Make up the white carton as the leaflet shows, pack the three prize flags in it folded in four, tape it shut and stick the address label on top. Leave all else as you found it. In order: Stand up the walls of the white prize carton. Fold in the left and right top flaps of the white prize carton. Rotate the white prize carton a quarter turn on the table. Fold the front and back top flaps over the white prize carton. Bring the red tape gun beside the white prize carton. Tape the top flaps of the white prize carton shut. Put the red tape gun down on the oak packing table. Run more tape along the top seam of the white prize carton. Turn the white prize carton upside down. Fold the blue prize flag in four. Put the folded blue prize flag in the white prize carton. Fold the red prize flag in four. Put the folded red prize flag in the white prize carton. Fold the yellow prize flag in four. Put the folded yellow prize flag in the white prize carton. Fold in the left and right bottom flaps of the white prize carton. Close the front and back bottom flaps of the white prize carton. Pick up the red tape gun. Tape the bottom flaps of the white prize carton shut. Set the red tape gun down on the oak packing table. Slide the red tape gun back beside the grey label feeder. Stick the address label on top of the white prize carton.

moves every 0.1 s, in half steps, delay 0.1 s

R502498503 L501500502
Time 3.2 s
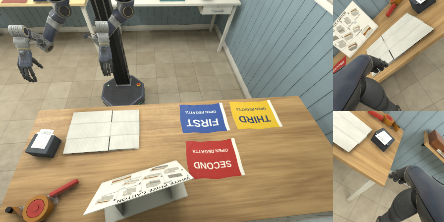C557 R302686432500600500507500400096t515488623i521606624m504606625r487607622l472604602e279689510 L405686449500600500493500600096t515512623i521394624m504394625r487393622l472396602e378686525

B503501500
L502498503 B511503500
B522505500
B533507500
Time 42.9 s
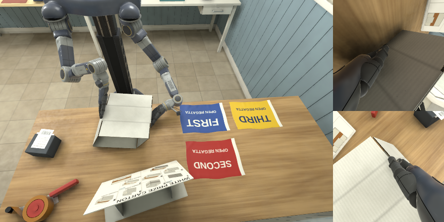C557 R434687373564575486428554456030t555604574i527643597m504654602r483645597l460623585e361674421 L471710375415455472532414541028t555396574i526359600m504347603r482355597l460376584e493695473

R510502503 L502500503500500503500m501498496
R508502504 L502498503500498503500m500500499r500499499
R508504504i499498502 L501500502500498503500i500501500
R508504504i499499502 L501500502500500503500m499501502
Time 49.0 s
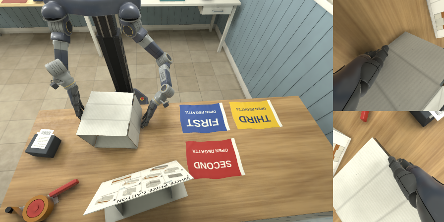C557 R405681370584552489448574458030t555604574i527643597m505653601r483644598l460623585e339689428 L460709374405499470490407537028t555396574i526359601m504347602r483355597l460376584e499692478

R529498505497500512500e515478481 L505498504498500511500r500501501
R530498507497500512500 L504498502498500511500
R529500505498500514500 L504500502498500511500r499501502
R528502504500500513500 L507500502498500511500
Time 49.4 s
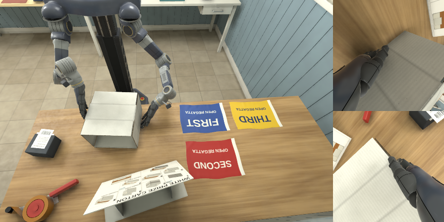C557 R411681370578561488441568457030t555604574i527643597m505653601r483644598l460623585e343684425 L461709374405490470498407538028t555396574i526359601m504347602r483355597l460376584e497693478

R529504505500500513500 L507498502498500511500
R529502505497500512500 L507498502498500511500r499500500
R529504505498500511500 L505500504498500511500
R528506507499500508500 L505500504498500511500
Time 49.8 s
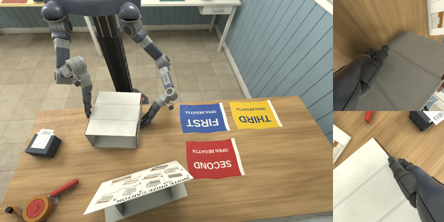C557 R418682371572569487434561456030t555604574i527643597m505653601r483644598l460623585e349680422 L463708374406482470506408538028t555396574i526359601m504347602r482355597l460376584e496694478

R528506507499500508500 L507500502498500511500
R529506505499500508500 L507500502498500511500
R529508505499500506500 L507500502500500510500
R529508505 L507500502500500510500r500500501
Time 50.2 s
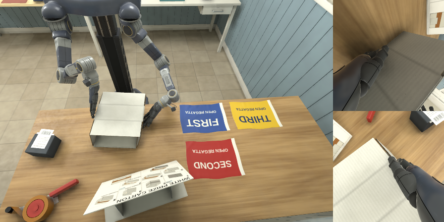C557 R425684372566574487429556456030t555604574i527644597m505653601r483644598l460623585e355677421 L465708374408474471514409539028t555396574i526359601m505347602r482355597l460376584e495695477

R529506505498498501500 L507500502499500508500
R526506505 L506500505499500508500
R524506505 L508500504498500511500r500499499
R519506505e512492499 L508502501499500508500
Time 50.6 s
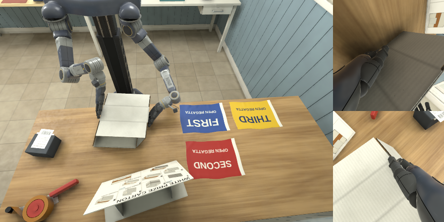C557 R431686372565575487429554455030t555604574i527644597m505653601r483644598l460623585e360676421 L467709374410467471520410539028t555396574i526359600m504347602r482355598l460376584e494695476

R519506505500500500500e510490497 L507502502499500508500
R518506504m500500501 L510500503499500508500
R518506504 L511500504498500507500
R518508504 L511498504499500506500r500499498
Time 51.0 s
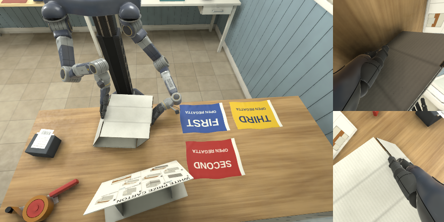C557 R436688373565575487429554455030t555604574i527644597m505654601r483644598l460623585e362674421 L470709375413460471527412540028t555396574i526359600m504347602r482355598l460376584e494695474

R515508503 L510498503501500504500r500500499
R515508503 L510498503500500503500r500498497
R515508503m499498501 L514498505500500503500i500501500r500499498
R514508505 L518498504500500503500r500498497
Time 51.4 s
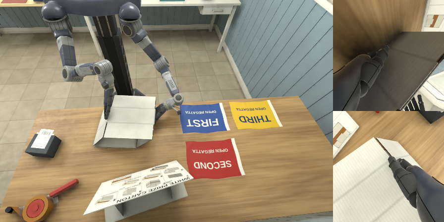C557 R440690373565575487429554455030t555604574i527643597m505654601r483644598l460623585e365674422 L473709375414457471530413540028t555396574i526359600m504347602r482357600l460376584e494695473

R514510505m499499500 L518498504i500497496
R514510505m500499501 L515498503498500501500e512486489
R512510503 L518498504500500503500r500497497
R511510504 L519498505500500503500
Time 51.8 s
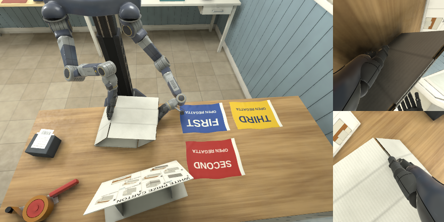C557 R444692374565575487429554455030t555604574i527643597m504653601r483644598l460623585e368673423 L478709375415455471531414541028t555396574i526360601m504347602r483357601l460376584e496692471

R511510504 L519498505r500497496
R512510503m499498502 L520498503r500498497
R512510503 L518498504r500500499
R511514504 L518498504r500501501
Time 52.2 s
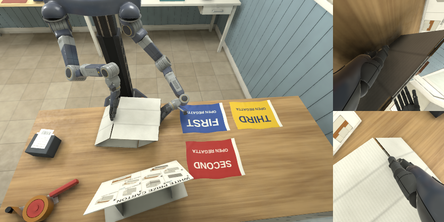C557 R447694374565575487429554455030t555604574i527643597m505654601r483645598l460623585e369673423 L482709376416454471532415541028t555396574i526360601m504347602r482354597l460376584e497690470

R514516505m499498503r499500500 L518498504501500502500
R515520503m498498503 L517498502
R515522503m498498503r499497503 L518500501
R515524503m497496505r498496505 L518500501
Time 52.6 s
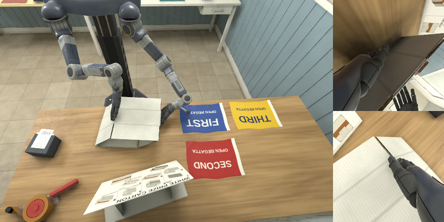C557 R449696374563576485427551455032t555604574i527644595m506657596r483648593l460623585e372672424 L486709377416454471533415540028t555396574i526360601m504347602r483355597l460376584e498688467

R517528502m497495507r498496505 L517500502
R518530504m497494508r498493508 L517500502
R518532504m497492510r497492510 L516500501
R521536504i499496505m496492511r497491511 L512500499
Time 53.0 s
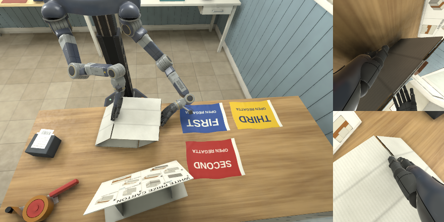C557 R450697374560578483425548455035t555604574i527647593m506660594r484650591l460624584e374671424 L490709377416454471533415541028t555396574i526360601m505347602r483355598l460376584e499686464

R524540505m496491512r497490512l500498502 L512500499
R524542505i499495506m496490513l500497503 L512502499
R524542505i498493509m496486516r496488514l500497504
Ri498492510m495485517r496487515l500498503 L503502498
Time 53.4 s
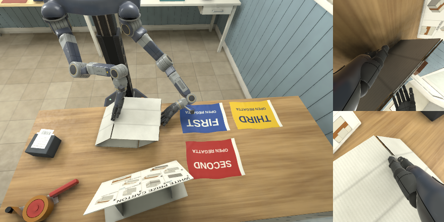C557 R451699374557580482423545455035t555604574i528647591m506660593r484651590l460625582e376670425 L492708377416454471533415541028t555396574i526360601m504347602r483355598l460376584e500684462

Rm495486516l500498503
Ri500499501m497489511r498493507l500499500
Ri501503497m499491508r500495505l500500499
Ri501503496m499495504l500501499
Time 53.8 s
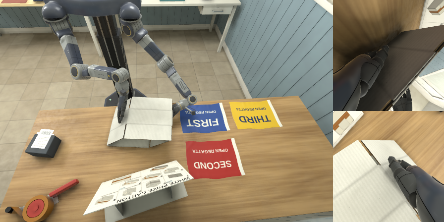C557 R455703374562577486426550455025t555604574i526640601m502648608r480638604l460622586e376673426 L494709376416454471533415540028t555396574i526360601m504347602r483355598l460376584e500684462

R498502504502500493500m499498502r501499501 Li501497496
Rm499499500r501501499 Li501497496
Ri500501499m499500500r501502498 Li501497495
Rm499501499r501503497 Li500497496
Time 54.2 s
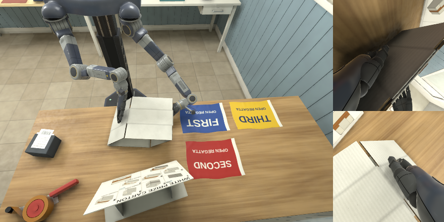C557 R454703375564576486428552455026t555604574i527643597m503647609r481637606l460623585e374674426 L493709377416454471533415540028t555396574i527359600m505347602r483354597l460376584e500684463

Rr501503497 L497496502498500501500i500501500
Rm499501499r501503497 Lr499502502
Rm500502498r500505494 Li500498498
Rm500500499 Li500496494
